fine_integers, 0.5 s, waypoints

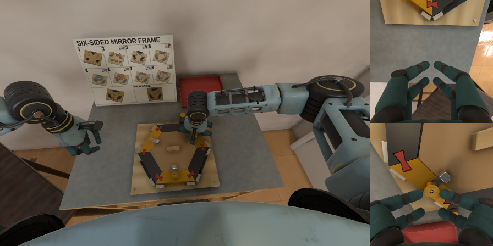R 415 -75 41, 15 -4 -99, 25 97 0, 25, tips 18 -20 108, 19 21 108, -19 19 108, -19 -19 108. L 340 290 140, 0 0 -100, -100 -1 0, 7, tips 19 12 131, 19 -11 131, -19 -12 131, -19 11 131. Base. Head -5 58. Camera 122 -5 588, 53 -5 -85, -9 -100 0
41503,-7473,4091,3737,29654,-282,2483,1842,-2040,10829,1857,2063,10840,-1857,1943,10751,-1857,-1940,10761,34038,29027,14028,22353,-22063,58,697,1863,1194,13135,1857,-1123,13077,-1857,-1156,13082,-1857,1119,13095,0,0,0,-882,10118

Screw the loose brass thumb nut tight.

40726,-5313,4117,-13253,26963,978,2398,1842,-2081,10914,1857,2062,10940,-1857,2053,10912,-1857,-2059,10894,34051,29028,14019,22352,-22063,53,659,1862,1107,13042,1857,-1073,13002,-1857,-1192,13095,-1857,1156,13108,8,12,5,-880,10118
